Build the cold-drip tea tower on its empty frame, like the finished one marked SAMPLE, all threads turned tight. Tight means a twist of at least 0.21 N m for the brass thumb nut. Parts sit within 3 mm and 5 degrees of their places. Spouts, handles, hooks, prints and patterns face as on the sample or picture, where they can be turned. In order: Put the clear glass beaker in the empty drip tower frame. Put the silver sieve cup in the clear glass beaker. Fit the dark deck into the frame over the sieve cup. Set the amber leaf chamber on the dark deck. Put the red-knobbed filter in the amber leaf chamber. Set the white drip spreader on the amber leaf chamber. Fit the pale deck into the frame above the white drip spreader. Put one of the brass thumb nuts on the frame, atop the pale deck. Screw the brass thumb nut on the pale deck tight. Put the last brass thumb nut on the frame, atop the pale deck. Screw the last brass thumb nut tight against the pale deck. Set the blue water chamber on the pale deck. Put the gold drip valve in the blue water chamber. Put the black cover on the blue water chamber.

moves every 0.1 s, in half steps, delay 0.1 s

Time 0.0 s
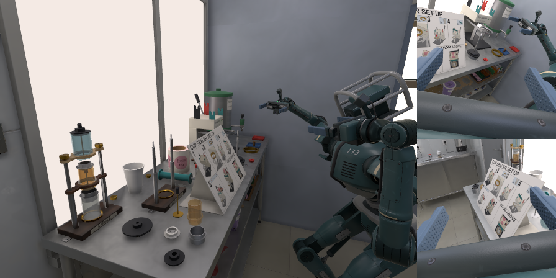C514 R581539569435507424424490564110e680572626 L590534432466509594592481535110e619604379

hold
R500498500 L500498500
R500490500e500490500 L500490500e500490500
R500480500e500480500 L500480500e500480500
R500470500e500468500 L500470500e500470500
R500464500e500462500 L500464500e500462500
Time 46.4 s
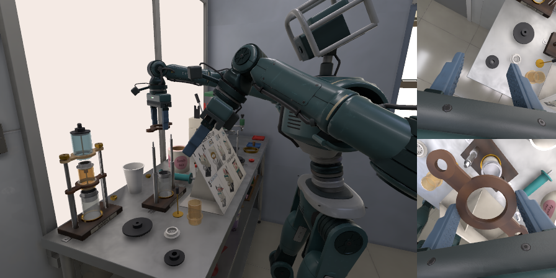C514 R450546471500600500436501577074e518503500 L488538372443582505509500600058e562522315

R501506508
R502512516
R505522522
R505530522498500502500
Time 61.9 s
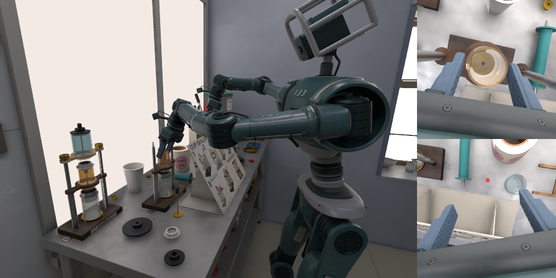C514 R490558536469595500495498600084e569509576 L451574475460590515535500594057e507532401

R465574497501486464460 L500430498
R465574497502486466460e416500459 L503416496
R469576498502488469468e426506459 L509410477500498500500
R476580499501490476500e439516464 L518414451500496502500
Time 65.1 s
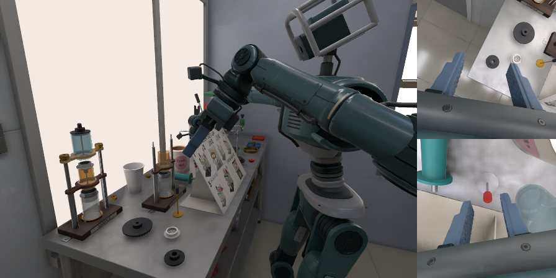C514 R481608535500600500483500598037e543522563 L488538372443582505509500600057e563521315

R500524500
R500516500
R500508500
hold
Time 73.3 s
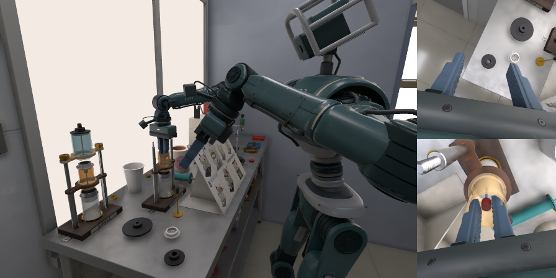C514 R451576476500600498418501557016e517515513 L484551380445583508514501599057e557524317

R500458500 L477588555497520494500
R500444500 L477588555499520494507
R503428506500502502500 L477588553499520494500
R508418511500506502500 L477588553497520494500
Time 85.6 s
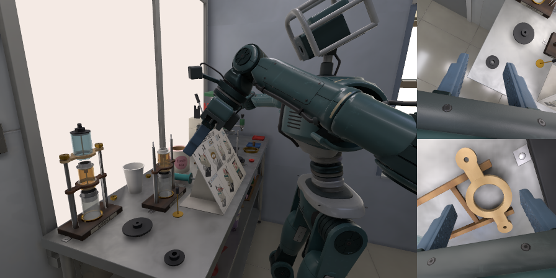C514 R495612607500600500557500582085e554529571 L488538372443582505509500600048e564521315

R504506497 L500500500500498500500
R507516493
R513530490
R515540492
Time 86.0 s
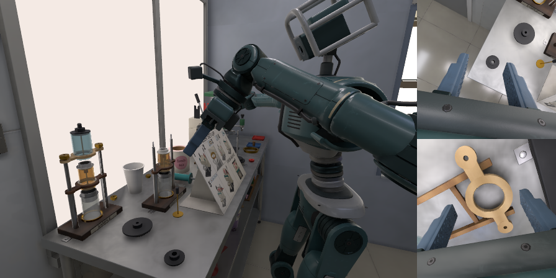C514 R496614606500600500557500582085e555529571 L488538372443582505508500600048e563521315

R511542494500502500500
R504534497
R500524498
R500516498
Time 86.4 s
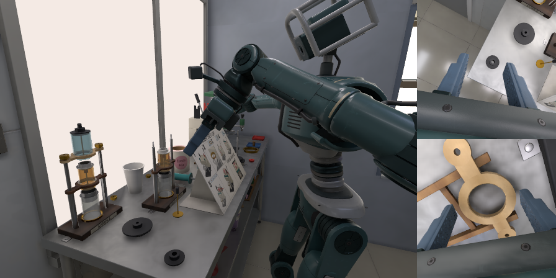C514 R498622605500600500558500581085e555533570 L488538372443582505508500600048e563521315

hold
hold
R500500502500500500482
hold
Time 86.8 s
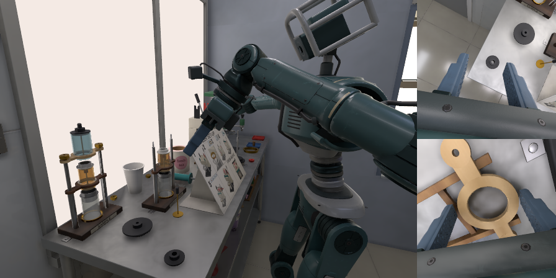C514 R498623605500600500558500581085e554534570 L488538372443582505508500600048e563521315

hold
hold
hold
hold
R500488500
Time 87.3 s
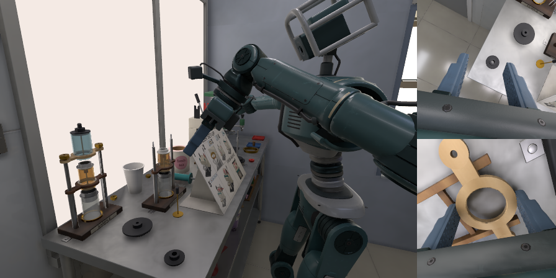C514 R498623605500600500558500581074e554534570 L488538372443582505508500600048e563521315

R500474498500500500490
R499452494500498500500
R496436484500494500500
R492420469500484500500e529444518
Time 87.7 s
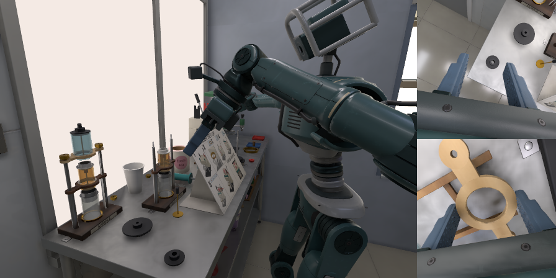C514 R498616604500600500557500582074e556530572 L488538372443582505508500600048e563521315

R490414453500474500500e533452518
R486414441500468500500e532462514 L500500500
R484416438500466500500e521470509
R483418434500466500500e517474506
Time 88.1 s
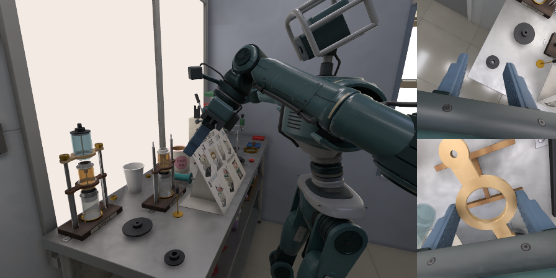C514 R495596592500600500537500593074e564519576 L488538372443582505508500600048e563521315

R485422431500464498500e506476501
R485424429498464498500
R482426428498464498500
R482428426500466500500
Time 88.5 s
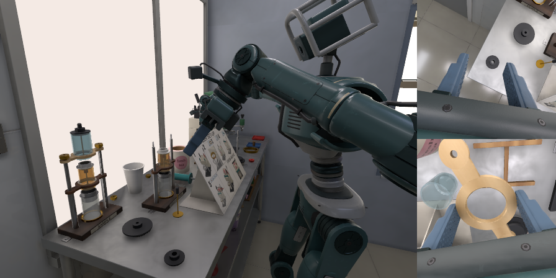C514 R491580578500600500512500599074e565514576 L488538372443582505508500600048e563521315

R480428426500466500500
R482428426500464500500
R482430424498464498500
R482430424500466498500
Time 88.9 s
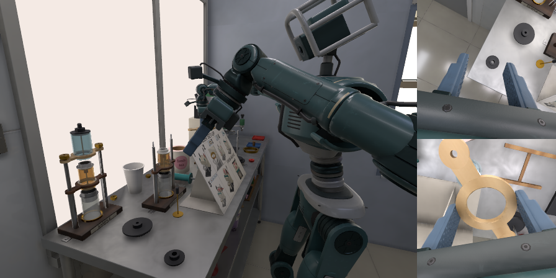C514 R488567564500600500489500599074e563510574 L488538372443582505508500600048e563521315

R482432424500468500500e469462476
R482436428500472500500
R486446437500480500500
R488462453e481474480
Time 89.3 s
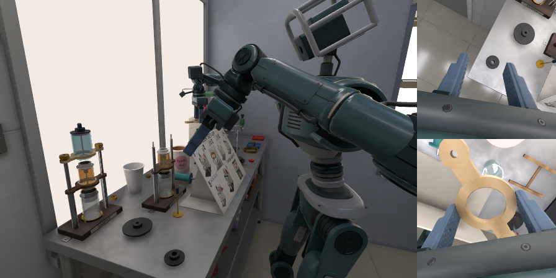C514 R484553548500600500468500595074e556503569 L488538372443582505508500600048e563521315

R492476471
R496488488498500500500
hold
hold
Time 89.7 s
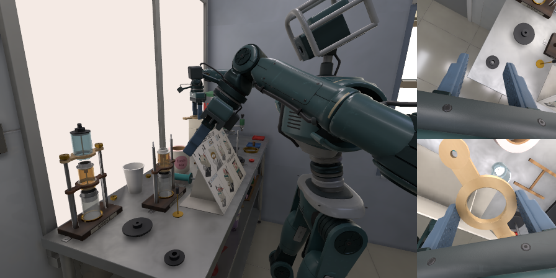C514 R483548543500600499465501594074e553499567 L488538372443582505508500600048e563521315

hold
B500500501
B499499507
B499498519
B498497533
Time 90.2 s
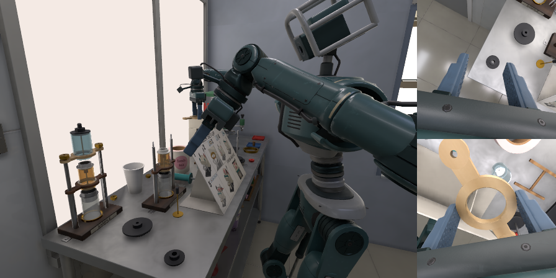C514 R482548542500600499465501594074e553499566 L488538372443582504507500600048e564521315

B498496546
R500500498 B497494556
B497493565
B497493572
